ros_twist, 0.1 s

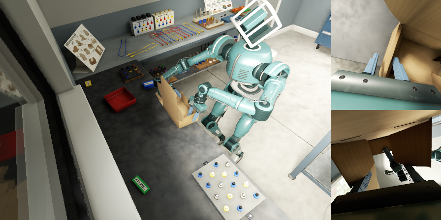R 537 -108 982, -4 100 -3, -100 -4 0, 80. L 528 79 963, 37 -2 -93, 3 -100 4, 38. Base. Camera 1010 685 1831, -31 -62 -72, -86 51 -6

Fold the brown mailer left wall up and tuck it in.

right_twist: {linear: {x: 0.000, y: 0.000, z: 0.000}, angular: {x: 0.00, y: 0.00, z: 0.00}}
right_gripper: {position: 0.081}
left_twist: {linear: {x: 0.023, y: 0.012, z: -0.077}, angular: {x: -0.02, y: -0.31, z: 0.01}}
left_gripper: {position: 0.028}
cmd_vel: {linear: {x: 0.000, y: 0.000}, angular: {z: 0.00}}
